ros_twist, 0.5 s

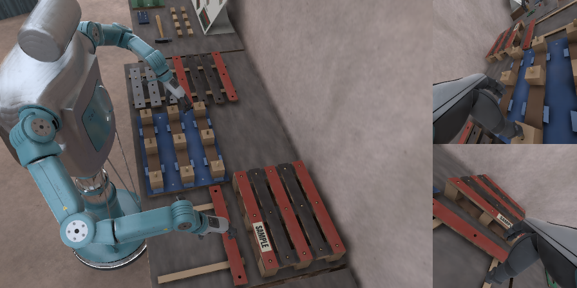R 580 -360 147, 0 0 -100, 98 20 0, 82, tips 15 -2 125, 21 95 126, 4 95 126. L 375 234 138, 0 -1 -100, -91 42 0, 74, tips 15 -2 125, 21 -91 125, 4 -91 125. Base. Camera 557 -851 1245, 0 63 -78, 100 6 5

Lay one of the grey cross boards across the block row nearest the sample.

right_twist: {linear: {x: 0.000, y: 0.000, z: 0.000}, angular: {x: 0.00, y: 0.00, z: 0.00}}
right_gripper: {position: 0.082}
right_thumb: {thumb_x: 0.000, thumb_y: 0.000, thumb_z: 0.000}
right_index: {index_x: 0.000, index_y: 0.000, index_z: 0.000}
right_middle: {middle_x: 0.000, middle_y: 0.000, middle_z: 0.000}
left_twist: {linear: {x: -0.077, y: 0.182, z: -0.027}, angular: {x: 0.01, y: -0.01, z: 0.43}}
left_gripper: {position: 0.074}
left_thumb: {thumb_x: 0.000, thumb_y: 0.000, thumb_z: 0.000}
left_index: {index_x: 0.000, index_y: 0.000, index_z: 0.000}
left_middle: {middle_x: 0.000, middle_y: 0.000, middle_z: 0.000}
cmd_vel: {linear: {x: 0.000, y: 0.000}, angular: {z: 0.000}}
